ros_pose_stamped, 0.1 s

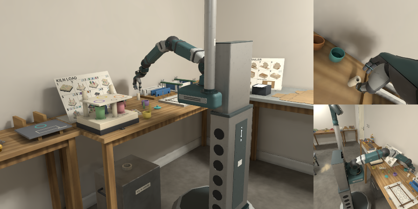R 806 -122 896, 0 0 -100, 98 -18 0, 42, tips 15 18 124, 21 75 125, 4 76 126. Base. Camera -808 1327 1326, 67 -69 -25, -72 -69 -3
pose: {position: {x: 0.8060, y: -0.1224, z: 0.8956}, orientation: {x: -0.768, y: -0.640, z: 0.001, w: 0.000}}
gripper: {position: 0.0424}
thumb: {thumb_x: 0.0151, thumb_y: 0.0181, thumb_z: 0.1243}
index: {index_x: 0.0215, index_y: 0.0754, index_z: 0.1254}
middle: {middle_x: 0.0040, middle_y: 0.0756, middle_z: 0.1256}
base: {forward: 0.0000, left: 0.0000, turn_left: 0.000}

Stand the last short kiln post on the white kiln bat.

pose: {position: {x: 0.8065, y: -0.1222, z: 0.8800}, orientation: {x: -0.768, y: -0.640, z: 0.000, w: -0.001}}
gripper: {position: 0.0427}
thumb: {thumb_x: 0.0152, thumb_y: 0.0183, thumb_z: 0.1243}
index: {index_x: 0.0214, index_y: 0.0748, index_z: 0.1254}
base: {forward: -0.0001, left: 0.0000, turn_left: 0.000}
